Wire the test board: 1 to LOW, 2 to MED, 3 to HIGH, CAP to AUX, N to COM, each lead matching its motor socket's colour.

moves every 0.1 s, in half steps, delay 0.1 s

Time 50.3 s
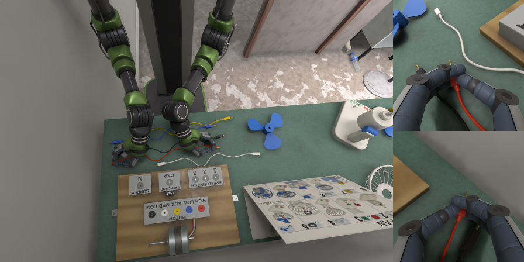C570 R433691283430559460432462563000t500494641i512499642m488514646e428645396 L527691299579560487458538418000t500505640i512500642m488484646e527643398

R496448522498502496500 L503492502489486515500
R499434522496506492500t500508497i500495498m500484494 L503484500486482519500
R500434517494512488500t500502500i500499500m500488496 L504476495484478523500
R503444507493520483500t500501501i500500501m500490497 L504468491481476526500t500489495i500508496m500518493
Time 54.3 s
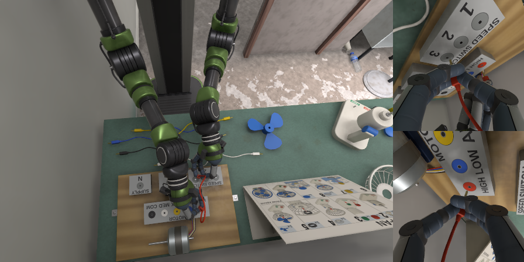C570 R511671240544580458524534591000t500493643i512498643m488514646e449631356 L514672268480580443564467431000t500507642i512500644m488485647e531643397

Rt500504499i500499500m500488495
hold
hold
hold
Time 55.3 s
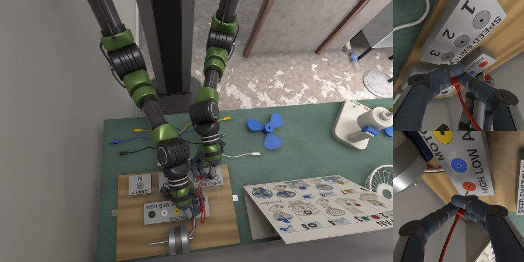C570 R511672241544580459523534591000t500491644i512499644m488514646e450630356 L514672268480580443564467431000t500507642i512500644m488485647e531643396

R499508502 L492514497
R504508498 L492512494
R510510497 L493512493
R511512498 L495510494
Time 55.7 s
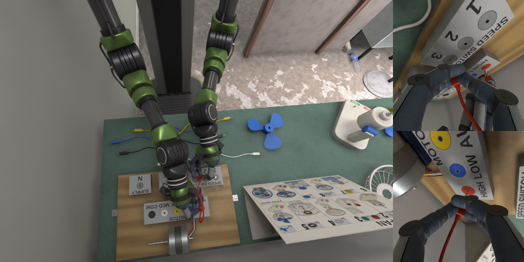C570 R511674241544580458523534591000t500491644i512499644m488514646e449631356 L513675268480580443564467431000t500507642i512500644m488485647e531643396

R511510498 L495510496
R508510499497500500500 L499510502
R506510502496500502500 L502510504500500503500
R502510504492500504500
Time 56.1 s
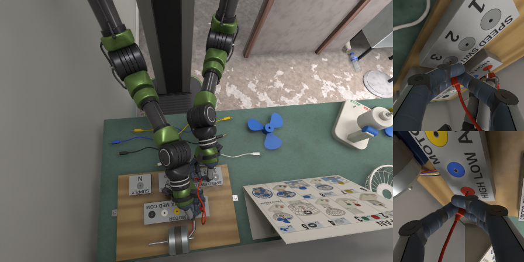C570 R512675240544579458523535591000t500491644i512499644m488514646e450630355 L512676267480580443564467431000t500507642i512500644m488485647e531643395

R500510507491500506500 Lt500491496i500506497m500512496
L500506503t500489494i500507496m500514495
R499506504t500509496i500496498m500487495 Lt500487493i500509495m500515494
Rt500512495i500494497m500485494 Lt500485492i500510495m500517493
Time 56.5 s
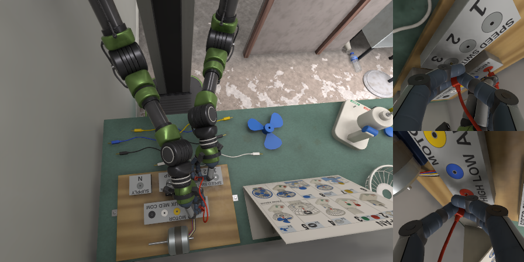C570 R513677241542579455523539589000t500491644i512499644m488513646e451630356 L512677267479580443565468431000t500506642i512500644m488485647e531643395

Rt500514493i500492496m500483493 Lt500484491i500512494m500519492
R499504502t500516492i500491495m500481492 Lt500483490m500520491
Rt500518491i500490494m500479491
Rt500518490i500489493m500478490 Lt500484491
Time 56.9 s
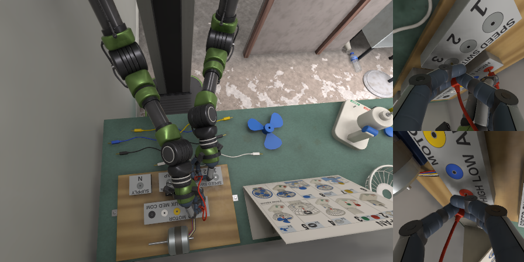C570 R513677241542578454522540589000t500492643i512497643m488513646e451630357 L512677267479580443565468431000t500505641i512502643m488485647e531643395

hold
hold
Ri500490494
hold
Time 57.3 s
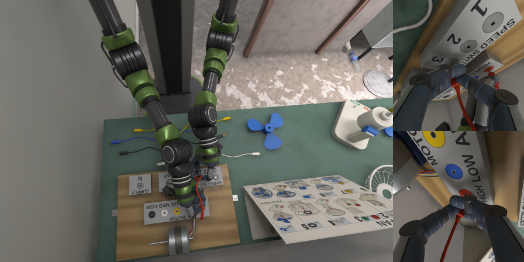C570 R513677241542578455522540589000t500493643i512497643m488513646e451630357 L512677267479580443565468431000t500505641i512502643m488485647e531643395

R497506500 L502508501
R497514500 L502516501
R497522500 L502524501
R497528500 L502530501
R496532502 L500532503
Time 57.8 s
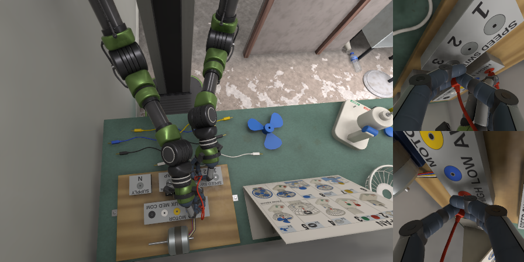C570 R513678241542578454522540589000t500493643i512497643m488513646e451630356 L512678267479580443565468431000t500505641i512502643m488485647e531643395

R496536502 L500536503
R497538500 L502538501
Rt500519490m500481492 Lt500484492m500520491
R497522500 L504526501
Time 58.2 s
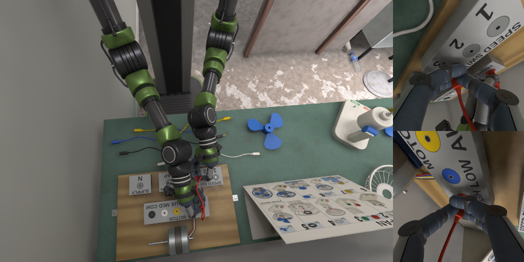C570 R513680241543578454523540589000t500492643i512496642m488511645e451629356 L512679267478579442565467431000t500506641i512502643m488487646e531643395

R496504502 L504508501
R496498502 L502496501
hold
R496500502
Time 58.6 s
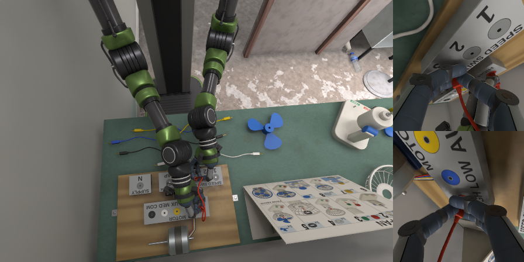C570 R513680241543578454523540589000t500492643i512496642m488512646e451630356 L512680267478579443565468431000t500506641i512502643m488487646e531643395

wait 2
Rt500518491i500491495 Lt500485492m500520492
Rt500509496i500496498m500491497 Lt500493497i500505498m500510497
Rt500499500i500501500m500500501 Lt500501500i500499500m500501500
Rt500498500i500502500m500502500 Lt500502500i500498500m500499500
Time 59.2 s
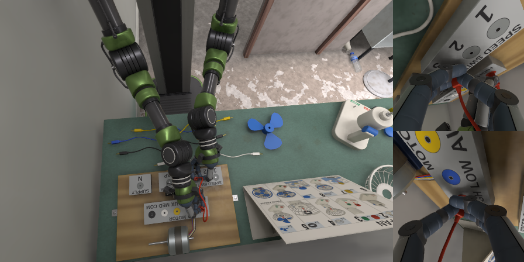C570 R513679241542579455522539589000t500492643i512497643m488513646e451630356 L512680267479580444565468431000t500506642i512502644m488486646e531643395

Rt500497500i500503500m500503500 Lt500502500i500497500m500497500
Rt500497500i500504500m500504500 Lt500503500i500497500m500496500
Rt500494501i500513502m500506500 Lt500506501i500489501m500495499
Ri500516503m500506500 Lt500507502i500485502m500495499
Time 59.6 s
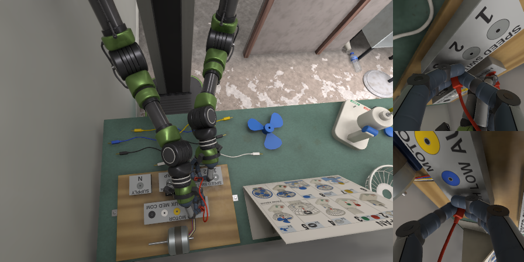C570 R512680241542579455522539589001t500489643i512499643m488516647e451630356 L512680267479580444565468431001t500509642i512499644m488483647e531643396

Rt500495502i500514503m500503500 Lt500507503i500486502m500497500
Rt500496501i500509502m500499500 Lt500505502i500490502m500501500
Rt500497501i500507502 Lt500504502i500491503m500503501
Ri500507502 Li500491503
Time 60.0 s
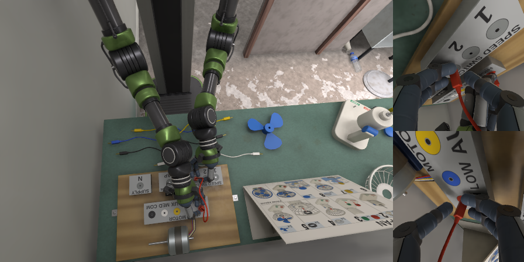C570 R512680241542579455522540589016t500483645i512512645m488520647e451630356 L512680267479580444565468431016t500517645i512488645m488479646e531643396

Ri500508502 Li500490503
R498498503i500509502 L500500503i500489503m500501500
R494492508i500510502 L503496507i500488503
R487486515500500503500 L504490515501500498500i500488503
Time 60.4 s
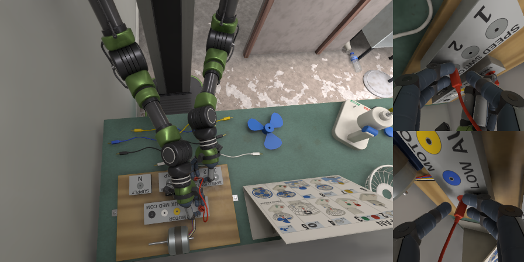C570 R512679241542579454522540589018t500481645i512515645m488518647e451630356 L512680267479580444565468431018t500519646i512486645m488482647e531643396

R478478524500498507500i500508502 L507482525504502495500i500489503
R467470533501496516500 L513474537507504487500i500491503
R454468543501494523500i500499500 L518470547510506483500
R443470552501490533500i500495499 L522470555514508473500i500503499
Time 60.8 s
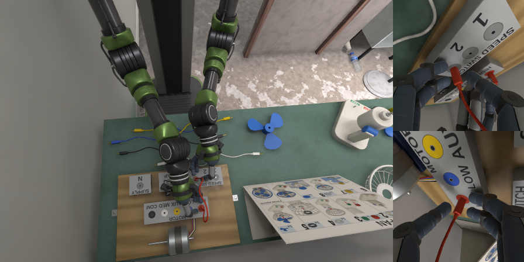C570 R509677243539580455520540589022t500481645i512523647m488518647e449633360 L514678270481581445563468430023t500519646i512476648m488482647e532643398

R434476561502488541500 L526474563518512468500i500507498
R428482562503486547500 L529480565521514464500i500507498
R424486564505486548500 L531484567524516463500
R422488564505486548500 L531488567525516462500
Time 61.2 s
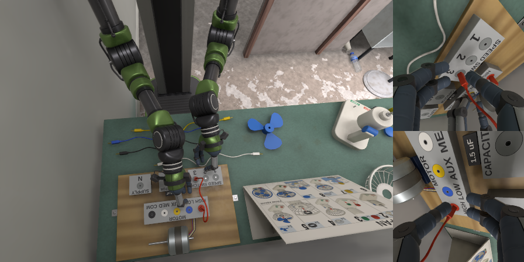C570 R499673252525587457507542590020t500481645i512519647m488518647e444637367 L518674280491588453554465423021t500519646i512480647m488482647e532644402

R419490565505486548500 L529490565525518462500
R418494566506486549500 L530492564525518462500i500501500
R415496567506484549500 L532496565525518462500
R413498566508484547500 L532498565525518462500
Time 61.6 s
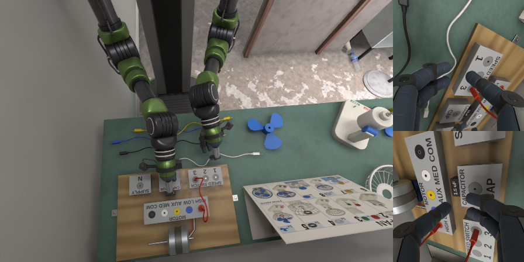C570 R486672262504592461489540591020t500481645i512519647m488518647e440640375 L523672290507594466539466414020t500519646i512481647m488482647e533644406

R413500566508484547500 L532498562524518463500
R412502564510484547500 L532502562526520464500
R412504564510482547500 L530502561526520464500
R413506563510482547500 L529506558527522465500
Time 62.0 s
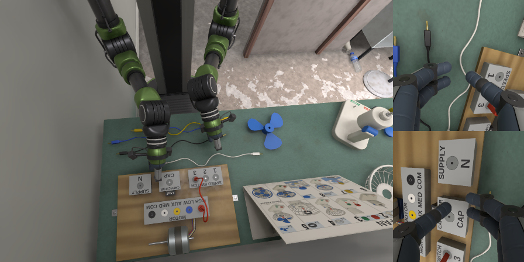C570 R471672272483592464471531591020t500481645i512519647m488518647e435643383 L528672301523595478523473407020t500519646i512482647m488482647e534645410

R414510564510480547500 L529506558527522465500
R416512562512480545500 L529508555527522465500
R418512559512480545500 L529510555527522465500
R420514556514480545500 L526512553526524467500
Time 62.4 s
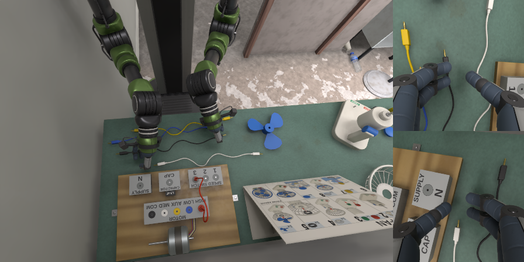C570 R457673282464587466455516588020t500481645i512519647m488518647e430644392 L534673310539591488507484402020t500519646i512482647m488482647e535645414

R424516554514478545500 L525514550526524467500
R425518552516478543500 L524516549526524467500
R429520550514476542500 L525516548526524467500
R433522548515476541500 L523518546526526467500
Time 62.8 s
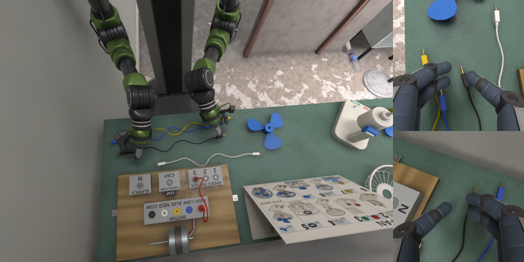C570 R444675291447578466443497582020t500481645i512519647m488518647e426645400 L538675318554584495493499400020t500519646i512482647m488482647e537645419

R437524546515474541500 L523518544527526470500
R441524544516476539500 L520520541527528470500
R446526540514478535500 L518522540527528470500
R455524534512482528500 L517524537525526472500
